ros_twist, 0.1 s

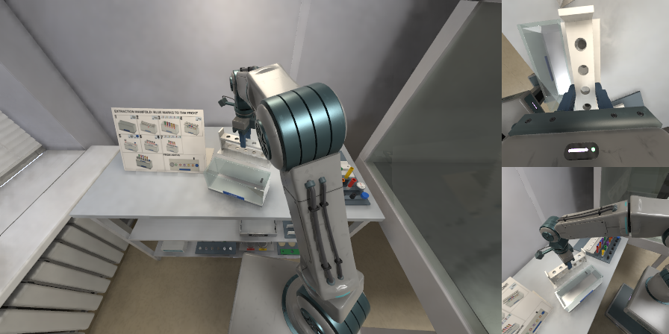R 517 277 218, 0 0 -100, 98 -21 0, 36. Base. Camera 2 164 640, 66 12 -74, 17 -98 0

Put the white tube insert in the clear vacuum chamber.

twist: {linear: {x: -0.115, y: 0.020, z: -0.010}, angular: {x: 0.00, y: 0.00, z: 0.08}}
gripper: {position: 0.025}
cmd_vel: {linear: {x: 0.000, y: 0.000}, angular: {z: 0.00}}
